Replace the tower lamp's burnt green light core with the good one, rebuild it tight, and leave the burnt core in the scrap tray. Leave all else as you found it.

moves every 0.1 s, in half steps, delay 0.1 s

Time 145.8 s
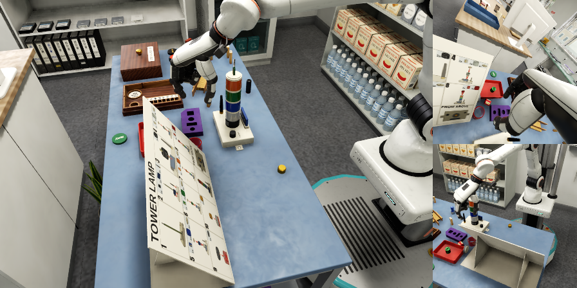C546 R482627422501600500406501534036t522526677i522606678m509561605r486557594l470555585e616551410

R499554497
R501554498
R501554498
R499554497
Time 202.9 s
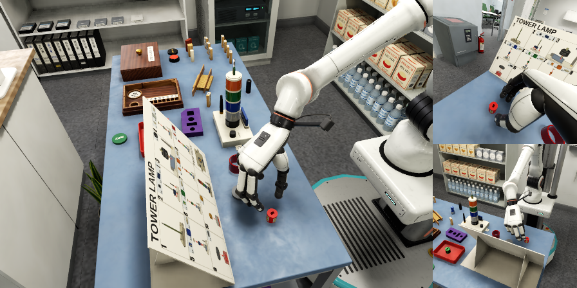C546 R532663358516594470412500453044t522534677i534600678m509599678r486557593l470555585e633546406

R511530476
R511526483
R509522486
R506514494
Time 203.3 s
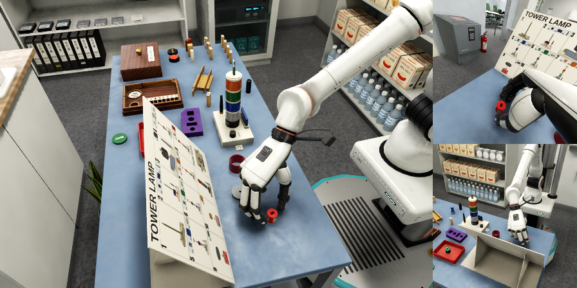C546 R534670353517594470413500451044t522534677i534599678m509599678r486557593l470555585e629547404

hold
hold
Rt500504500i500497500m500498500
Rt500506500i500494500m500495500
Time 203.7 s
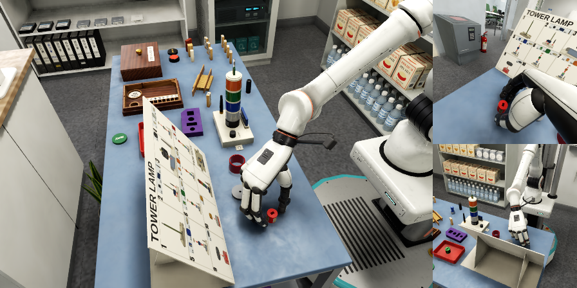C546 R534671353517594470413500451043t522535677i534599678m509599678r486557593l470555585e628547404

Rt500506500
Rt499506500i500494500m500495500
Rt499505500i500494500m500495501
Rt500505500i500494500m500496501
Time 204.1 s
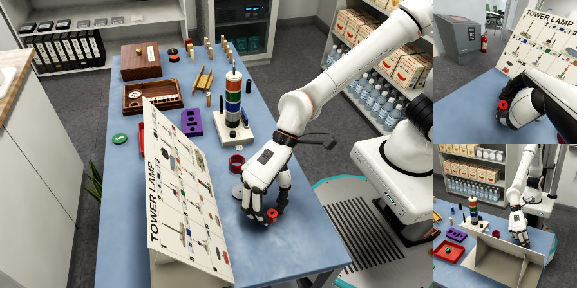C546 R534671353517594470413500451028t521542677i534591678m509592678r486557593l470555585e628547404

Rt500505500i500494500m500495500
Rt500506500i500494500m500494500
Rt500501499i500499499m500494499
Rt500504499i499497499m500499500
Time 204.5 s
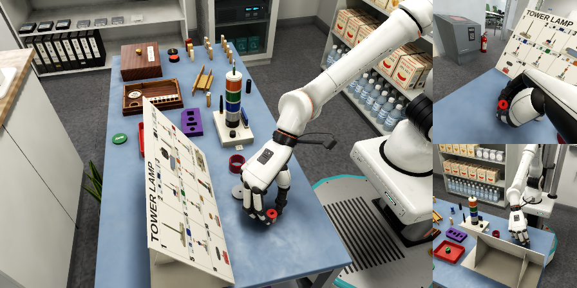C546 R534671353517594470413500451021t521545678i534587679m509588678r486557593l470555585e628547404

Rt501509497i499495498m500499498r499500499l500500498
Rt501513497i499494499m500498499r499500496l500500496
R500496500t501513496i499493498m500496498l501500496
R499474504t501512497r500500496l501501496
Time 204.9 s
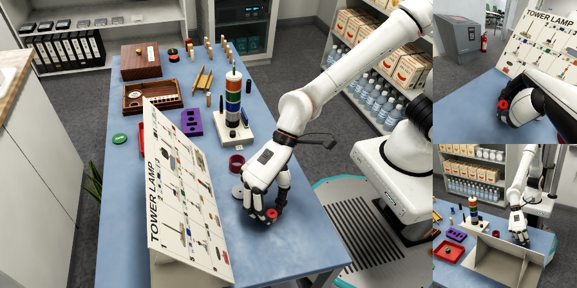C546 R534671353517594470413500451020t521546677i534587679m509588678r486557591l470555582e628547404

R498448512500504500500r500501496l501501496
R496434535500518500500t501510497i499494498r500501496
R495436556500530500500t501509498m500497499r500501496l500501497
R493438566500536500500t502510498m500496499r500501496l500501497
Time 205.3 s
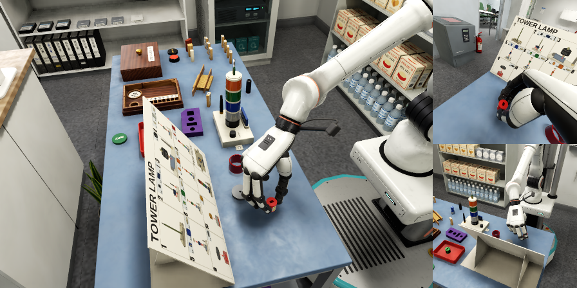C546 R533660358514594468409500459020t521546677i534587678m509588678r486557586l470557578e636545405

R492440567500536500500t502511497i499493498r500501496l500501497
R492440567503536499500t502512497r500501496l500501497
R492440569503536499500r500501497
R491440567503536499500r499502498l500501498
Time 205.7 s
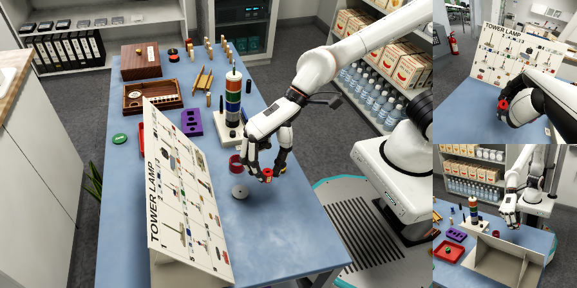C546 R531647372505594465401500486020t521546677i535587678m509588678r486558581l469558574e651544407

R491442567503536499500
R491440567503536499500
R492440567503536499500
R491440567504536499500
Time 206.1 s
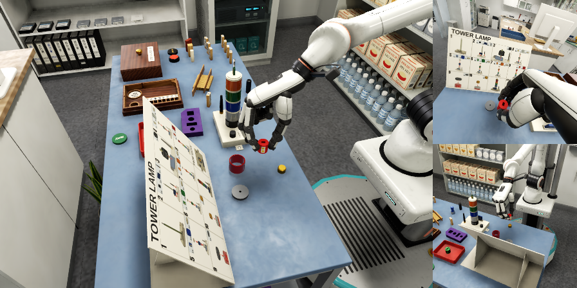C546 R529634387495593465401500514020t521546677i535587678m509588678r485560580l469559572e662544407

R491442565504536499500
R491440567502536501500
R491438567502536501500
R489440564503536499500
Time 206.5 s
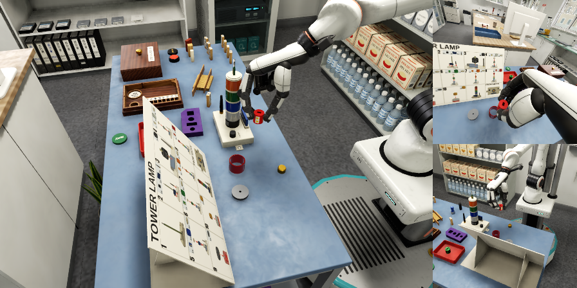C546 R527619403484593468410500544020t521546677i535587678m509588678r485560580l469559572e670545406

R489442564503536499500
R489442564503536499500
R492440563503536499500
R489440564503538499500
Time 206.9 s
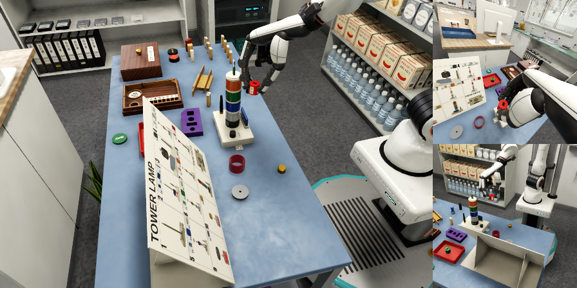C546 R525608415477593472423501564020t521546677i535587678m509588678r485560580l469559572e670545406

R489440564503538499500
R490444562503536497500
R489442564503536499500
R488450562503536499500
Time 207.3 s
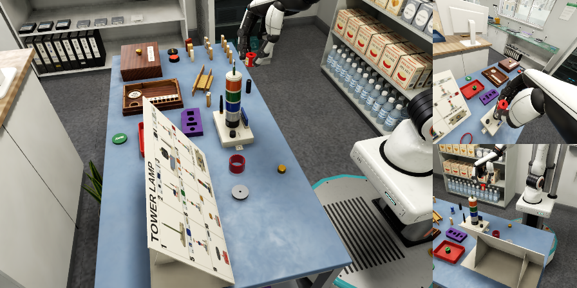C546 R522595430471594480444501583020t521546677i535587678m509588678r485560580l469559572e666545406

R490464556503536499500t503511497m499495498r500502499
R491494548503536499500
R491522535503532499500
R495542519503524499500
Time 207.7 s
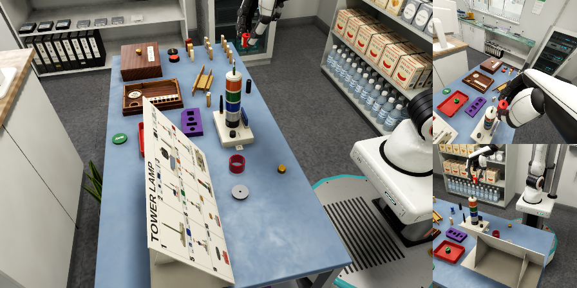C546 R520591443467594490471501596019t522546677i535587678m508587678r486561579l469559572e657544407

R498546506502516501500
R499530502
R500508500501502498500
hold
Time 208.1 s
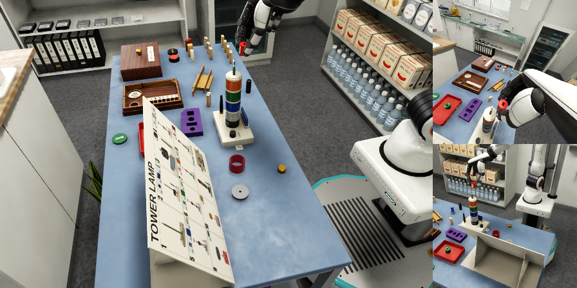C546 R520598444466594493479500598019t522546677i535587678m508587678r486561579l469559572e655544407

hold
hold
hold
R483502494
R466506488
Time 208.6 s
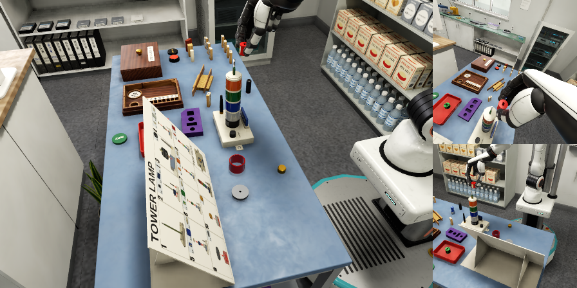C546 R519598444467594493479500598019t522546677i535587678m508587678r486561579l469559572e654544407

R464510489500502500500t501511497i498493498
R475510493
R489512496
R499512497
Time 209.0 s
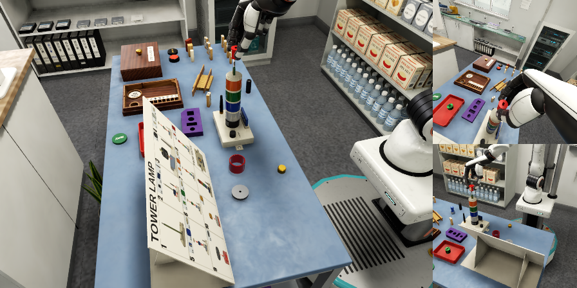C546 R512600442467594493479500598019t522546677i534587678m508587678r486561579l469559572e648544408

R502508501
Rt501510498m500497499
Rt500508498i499494499m501498499
hold
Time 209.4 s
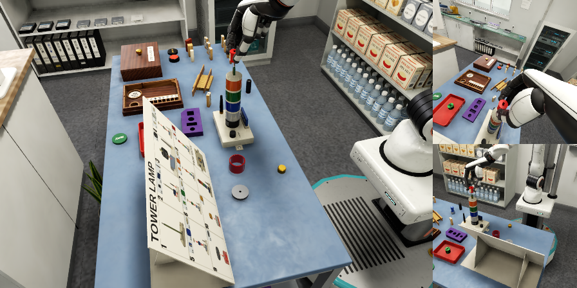C546 R512602442467594493479500598020t522546677i534587678m508587678r486561579l469559572e648544408

R503500499r500500501
R503512499l501500501
R502522501
R500528500
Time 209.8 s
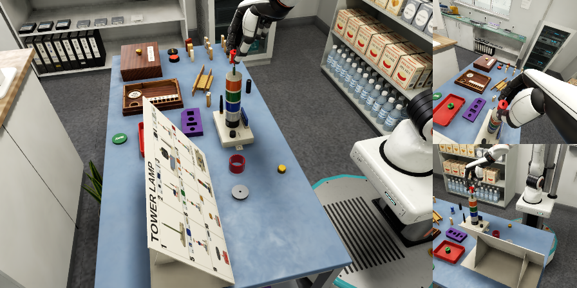C546 R513603442467594493479500598020t521546677i534587679m509588678r486561580l469559573e648544408

R500530500
R502530501
R502528501
R503524499t503509498i498494498m499496499
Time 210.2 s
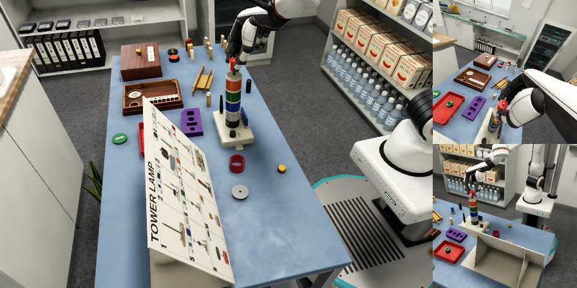C546 R512610442467594493479500598020t521546677i534587679m509588678r486561580l469559573e648544408

R503518499t503508498m499497499
R503508499t502509498m500496499r500500499
Rt502510497i499492497l500500499
Rt501511497m500496498
